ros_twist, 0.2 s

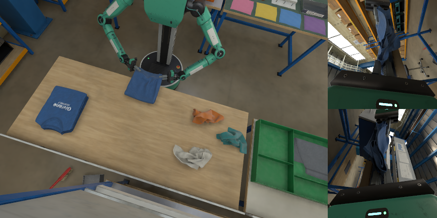R 493 -98 822, 45 89 8, -42 13 90, 8. L 498 106 826, 47 -88 7, 43 16 -89, 7. Base. Camera 1309 280 2123, -38 -4 -93, -29 96 8

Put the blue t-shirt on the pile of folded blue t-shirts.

right_twist: {linear: {x: -0.005, y: 0.002, z: 0.046}, angular: {x: -0.03, y: 0.64, z: 0.04}}
right_gripper: {position: 0.007}
left_twist: {linear: {x: -0.005, y: 0.000, z: 0.043}, angular: {x: -0.02, y: 0.63, z: -0.03}}
left_gripper: {position: 0.006}
cmd_vel: {linear: {x: 0.000, y: 0.000}, angular: {z: 0.00}}
